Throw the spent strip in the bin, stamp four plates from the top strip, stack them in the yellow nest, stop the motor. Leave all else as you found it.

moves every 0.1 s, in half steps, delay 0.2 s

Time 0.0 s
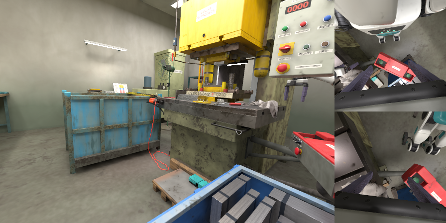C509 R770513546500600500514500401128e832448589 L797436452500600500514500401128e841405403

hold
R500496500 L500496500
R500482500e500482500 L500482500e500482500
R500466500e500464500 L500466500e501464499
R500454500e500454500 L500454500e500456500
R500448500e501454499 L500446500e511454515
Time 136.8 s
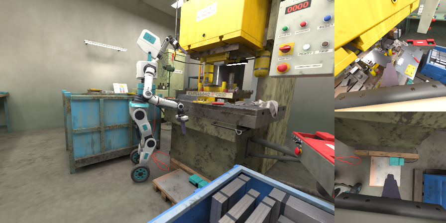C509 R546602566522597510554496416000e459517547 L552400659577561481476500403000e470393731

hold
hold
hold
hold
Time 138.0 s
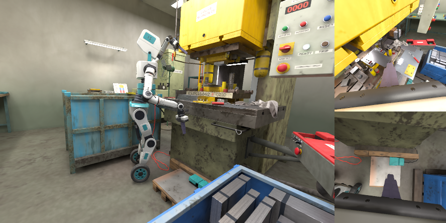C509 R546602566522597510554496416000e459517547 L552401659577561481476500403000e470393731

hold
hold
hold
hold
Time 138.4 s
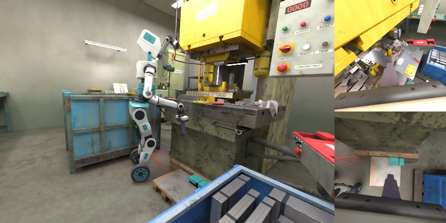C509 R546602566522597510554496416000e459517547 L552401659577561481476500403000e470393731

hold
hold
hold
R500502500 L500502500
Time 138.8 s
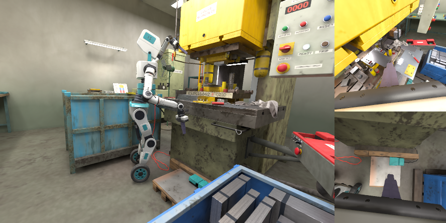C509 R546602566522597510554496416000e459517547 L552401659577561481476500403000e470393731

R500508500e500508500 L500508500e493504498
R500514500e500516500 L500516500e493512498
R500522500e500524500 L500522500e499522499
R500528500e500530500 L500528500e500530500
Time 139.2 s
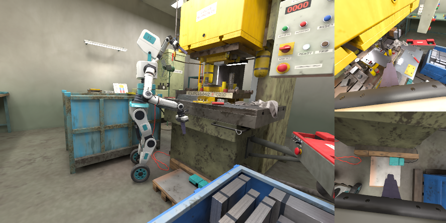C509 R546602566522597510554496416000e459518547 L552401659577561481476500403000e469394731

R500536500e500538500 L500536500e499536499
R500542500e500542500 L500542500e500542500
R500548500e501544501 L500546500e501544501
R500554500e503544503 L500554500e503546506
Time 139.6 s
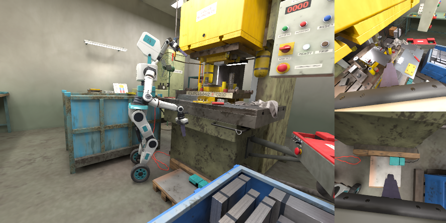C509 R546609566522597510554496416000e459524547 L552408659577561481476500403000e469400731

R500548500e501542501 L500548500e501544501
R501544499e500542500 L500544500e500542500
R501540499e500542500 L499540499e500542497
R500540500e500542500 L500540500e500542497
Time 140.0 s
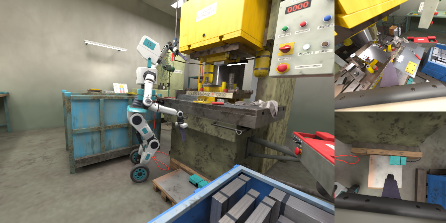C509 R545620566522597510554496416000e459534547 L552419659577561481476500403000e469410732

R500540500e500542500 L500542500e501542499
R500542500e500542500 L500544500e500542500
R500544500e501542501 L500544500e500542500
R500542500e500542500 L500540500e500540500
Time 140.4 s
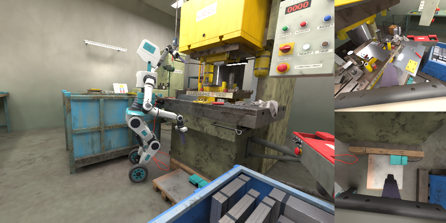C509 R546629566522597510554496416000e459543547 L552428659577561481476500403000e469419732

R500540500e500540500 L500538500e500540497
R500540500e500542500 L500542500e500540500
R500540500e500542500 L500542500e500542500
R500540500e500542500 L500540500e500542497
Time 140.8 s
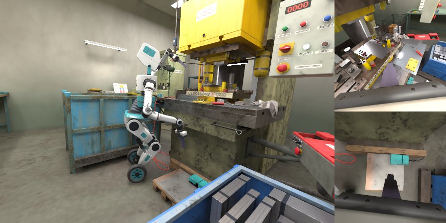C509 R546638566522597510554496416000e459552547 L552437659577561481476500403000e469428732

R500542500e500542500 L500542500e501542499
R500542500e500540500 L500542500e500542500
R500544500e500542500 L500542500e500542500
R500540500e500542500 L500540500e499542499
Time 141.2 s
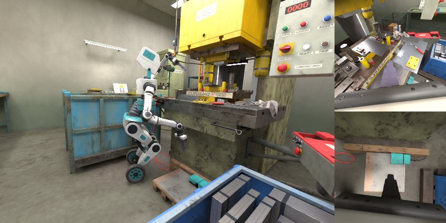C509 R546647566522597510554496416000e459562547 L552446659577561481476500403000e469437732

R500542500e500542500 L500542500e500542500
R500542500e500542500 L500544500e500542500
R500544500e501542501 L500544500e500542500
R500540500e500540500 L500540500e501540499
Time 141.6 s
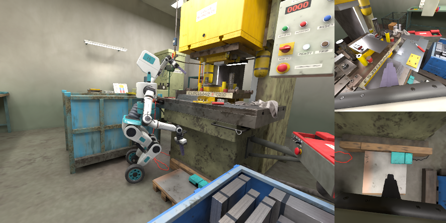C509 R546656566522597510554496416000e459571547 L552455659577561481476500403000e469446732

R500538500e500540500 L500538500e501540499
R500538500e500540500 L500540500e500540497
R500542500e500542500 L500542500e500540500
R500540500e500540500 L500540500e499540499
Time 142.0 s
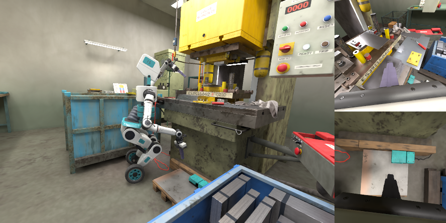C509 R546665566522597510554496416000e459580547 L552464659577561481476500403000e469455732

R500542500e500540500 L500540500e500540500
R500540500e500540500 L500540500e501540499
R500538500e500540500 L500540500e501540499
R500538500e500540500 L500540500e500540500
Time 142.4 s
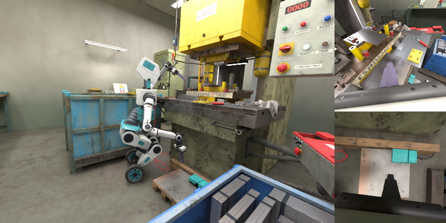C509 R546674566522597510554496416000e459589547 L552473659577561481476500403000e469464732

R500540500e500540500 L500538500e499540499
R500534500e500540497 L500532500e499538496
R500526500e499534496 L500526500e499536493
R500518500e500524497 L500518500e499524496
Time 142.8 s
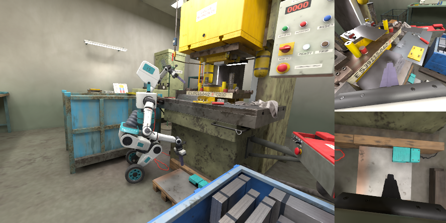C509 R546683566522597510554496416000e459597547 L552482659577561481476500403000e469473732

R500512500e500512500 L500512500e499512499
hold
hold
hold
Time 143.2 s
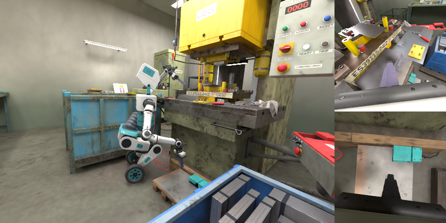C509 R546687566522597510554496416000e459603547 L552486659577561481476500403000e469479731

hold
hold
hold
L500500500
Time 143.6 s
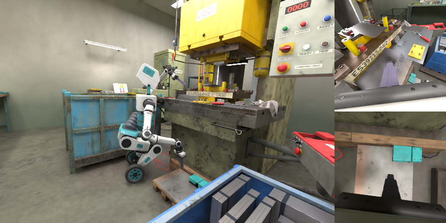C509 R546687566522597510554496416000e459603547 L552486659577561481476500403000e469479731

hold
R501502501
R521512508500502497500 L504496502494494500500
R543526518502504493500 L511490503487488498510
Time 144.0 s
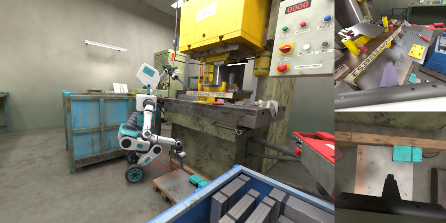C509 R546687566522597510554496416000e459603547 L552486659577561481476500403000e469479731

R565540525503508489500 L517484504480480496508
R579548531504510486500 L519480507476476494509
R585550531505510485500 L521480508473474494500
R582548531505510485500 L522480510473474494500
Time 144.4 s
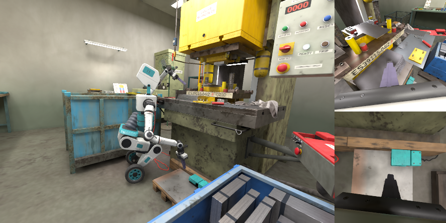C509 R554693569527596510551495414000e465606552 L554484659579559482485491402001e469478730

R565540525503508489500 L522480507473474494500
R547528520502506490500 L522478507475474493508
R525514510 L521478508475474493500
R508504503 L521480508473474494504e494492481
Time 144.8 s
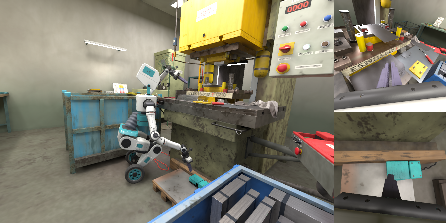C509 R571703576536592512544494411000e478610564 L559480661584552487503472404008e468477728

L522484507473476494500e495492483
Re498504507 L525486507472476493500e499496484
L526488508471478491500
L528490507471480491505
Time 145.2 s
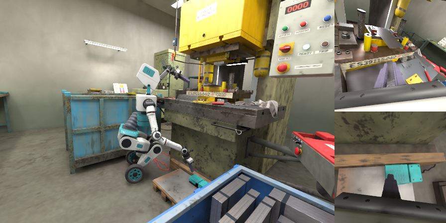C509 R574705577539591511543493410000e480610566 L564475663588547494519453414019e468476724

L531494507469480493500
L534498505469482493500
L534502505469482490500
L535502506468482488505
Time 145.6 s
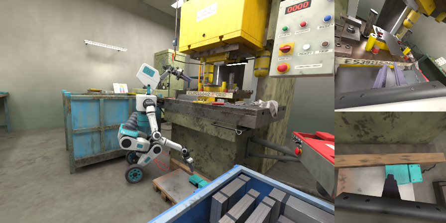C509 R574705577539591511543493410000e480611567 L570473664591541499529434431024e469476721

L537504505469484490500
L537504505468486491500e510506491
L537506505467486490500
L537506505468484488504
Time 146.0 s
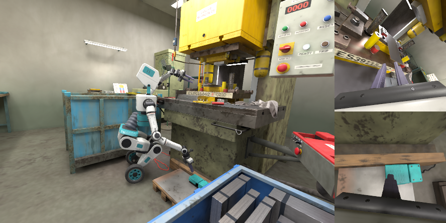C509 R574705577539591511543493410000e480611567 L578474666594534502531418453029e472478720

L537506505469484490500
L534504505469486490500
L528504504475488490500
L520504504483492493500
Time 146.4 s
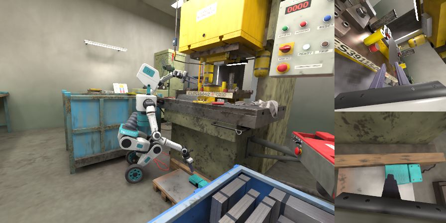C509 R574705577539591511543493410000e480611567 L586475666596528506528407478033e475480717

L508502500492496497500
hold
hold
L500500500500500500500
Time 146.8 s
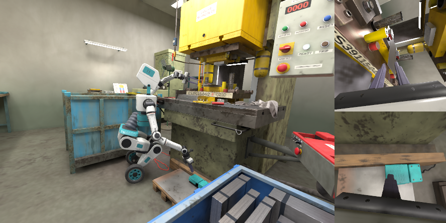C509 R574705577539591511543493410000e480611567 L590476667597524508525403493033e478482715

hold
hold
Le492492494
Le479482486
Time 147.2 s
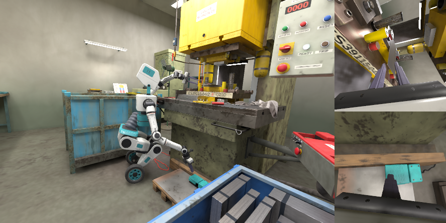C509 R574705577539591511543493410000e480611567 L590476667597524508525403493033e478482715

Le471476480
L500500500e469476477
Le469478474
Le469480471
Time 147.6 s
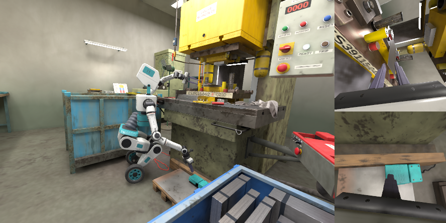C509 R574705577539591511543493410000e480611567 L591476667597524508524403493033e474479713

Le473484473
hold
hold
L500500500
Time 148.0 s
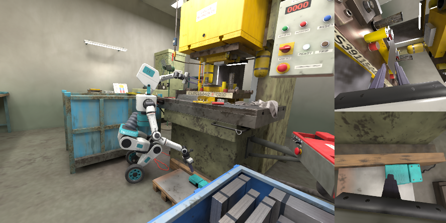C509 R574705577539591511543493410000e480611567 L591476667597524508524403493033e467474707

hold
hold
L514506498498498491500
L530512497494496481500e514508495
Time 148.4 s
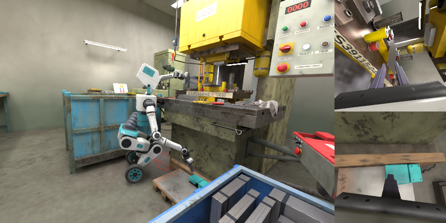C509 R574705577539591511543493410000e480611567 L591476667597524508525403493033e467474707

R500502500 L543520494493496474500e529518496
L550520496492496470496e541528495
L557520495494498476500e555542499
L561514499497500484493e562552501
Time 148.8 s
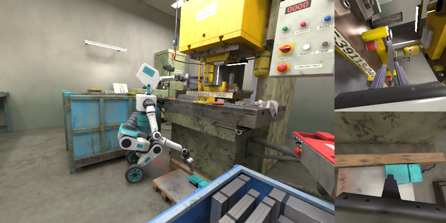C509 R574705577539591511543493410000e480611567 L596478667599513510513401497033e470476706

L558510505e557552500
L548508505500500497500e545544497
L528502504e524526497
hold
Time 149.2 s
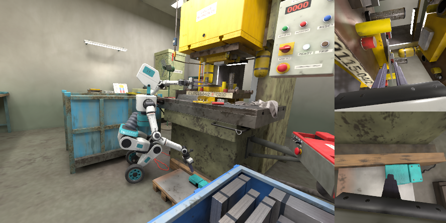C509 R574705577539591511543493410000e480611567 L609481666599501511501400500026e483487705

hold
L499500499500500500474
hold
L500500500
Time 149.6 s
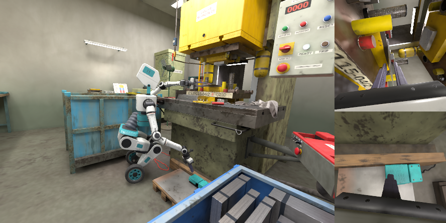C509 R574705577539591511543493410000e480611567 L612482667599500511500400500026e486490705

hold
hold
hold
hold
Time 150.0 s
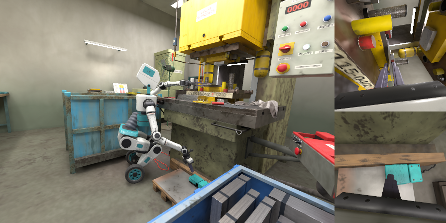C509 R574705577539591511543493410000e480611567 L612482667599500511500400500005e486490705

hold
hold
hold
hold
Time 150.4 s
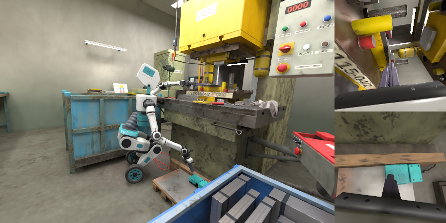C509 R574705577539591511543493410000e480611567 L612482667599500511500400500002e486490705

hold
hold
hold
hold
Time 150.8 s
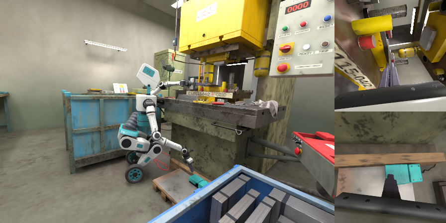C509 R574705577539591511543493410000e480611567 L612482667599500511500400500002e486490705

R500520500
R501540499
R500546500
R500540500500502500500
